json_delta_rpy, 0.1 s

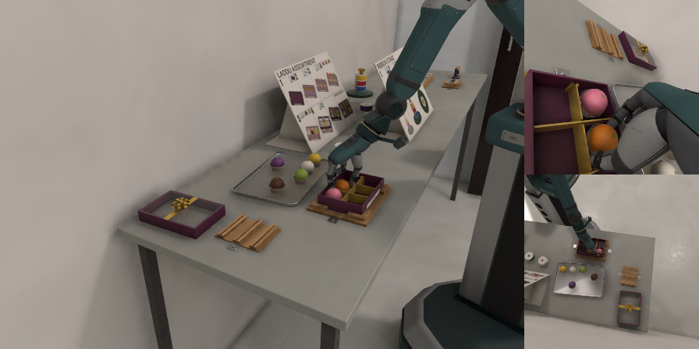R 475 -305 43, -5 -8 -100, 86 -50 0, 22, tips 15 21 125, 15 73 125, 6 44 63. Base. Camera 1255 293 548, -58 -69 -44, -76 65 -3

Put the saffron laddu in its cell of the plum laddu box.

{"arm": {"grip": 0.24, "thumb": {"thumb_x": -0.1, "thumb_y": -1.0, "thumb_z": 0.1}}}
